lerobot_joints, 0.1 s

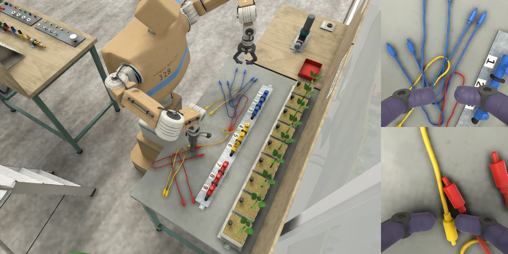R joints 96 16 -126 109 -55 -6 -110, 326 -173 857, 1 0 -100, 34 -94 0, 18, tips 0 -18 130, 0 17 131. L joints 127 47 -121 119 -74 15 -2, 359 327 1042, 7 1 -100, 94 34 6, 18, tips 0 18 130, 0 -17 130. Torso joints 553. Base. Camera 635 -729 2083, -27 45 -85, 86 51 0
{"right_j1.pos": 96.4, "right_j2.pos": 15.6, "right_j3.pos": -126.3, "right_j4.pos": 109.1, "right_j5.pos": -55.2, "right_j6.pos": -6.0, "right_j7.pos": -110.1, "right_grip.pos": 14, "right_thumb_x.pos": 0.0, "right_thumb_y.pos": -17.5, "right_thumb_z.pos": 130.2, "right_index_x.pos": 0.0, "right_index_y.pos": 17.3, "right_index_z.pos": 130.6, "left_j1.pos": 127.2, "left_j2.pos": 47.4, "left_j3.pos": -121.3, "left_j4.pos": 119.4, "left_j5.pos": -74.5, "left_j6.pos": 15.4, "left_j7.pos": -1.8, "left_grip.pos": 14, "left_thumb_x.pos": 0.0, "left_thumb_y.pos": 17.6, "left_thumb_z.pos": 130.1, "left_index_x.pos": 0.0, "left_index_y.pos": -16.6, "left_index_z.pos": 130.3, "t1.pos": 552.9, "forward.pos": 0.0, "left.pos": 0.0, "turn_left.pos": 0.0}

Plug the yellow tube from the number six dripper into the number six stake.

{"right_j1.pos": 92.1, "right_j2.pos": 16.2, "right_j3.pos": -124.8, "right_j4.pos": 106.6, "right_j5.pos": -56.2, "right_j6.pos": -8.5, "right_j7.pos": -112.5, "right_grip.pos": 14, "right_thumb_x.pos": 0.0, "right_thumb_y.pos": -16.9, "right_thumb_z.pos": 130.2, "right_index_x.pos": 0.0, "right_index_y.pos": 17.2, "right_index_z.pos": 130.7, "left_j1.pos": 125.9, "left_j2.pos": 47.4, "left_j3.pos": -121.7, "left_j4.pos": 119.4, "left_j5.pos": -73.6, "left_j6.pos": 14.1, "left_j7.pos": -1.8, "left_grip.pos": 14, "left_thumb_x.pos": 0.0, "left_thumb_y.pos": 17.4, "left_thumb_z.pos": 130.2, "left_index_x.pos": 0.0, "left_index_y.pos": -16.7, "left_index_z.pos": 130.3, "t1.pos": 561.4, "forward.pos": 0.2, "left.pos": 0.0, "turn_left.pos": 0.0}
